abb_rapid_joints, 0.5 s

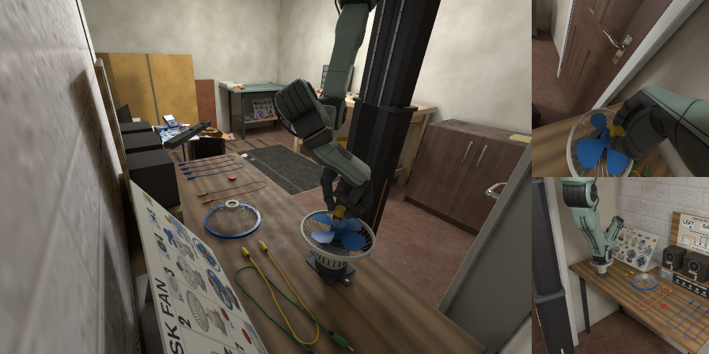R joints -46 23 88 39 -108 -78, 340 450 987, 0 0 -100, -74 67 0, 19, tips 19 36 148, 30 74 150, 8 74 150, -13 51 67. Torso joints 773. Camera 653 840 1301, -27 -85 -46, -96 29 3
MoveAbsJ [-46.2,23.4,87.6,39.3,-107.8,-78.3], vmax, fine, tool0;
g_MoveTo 19.0;
Set_thumb [19.4,36.2,148.0];
Set_index [30.5,74.3,149.6];
Set_middle [8.2,74.4,149.8];
Set_ring [-13.5,51.3,67.0];
Set_torso [773.3];

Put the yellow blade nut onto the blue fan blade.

MoveAbsJ [-46.6,24.1,85.4,39.3,-106.9,-79.4], vmax, fine, tool0;
g_MoveTo 4.3;
Set_thumb [21.0,52.4,143.1];
Set_index [29.0,65.4,146.7];
Set_middle [7.8,66.1,146.5];
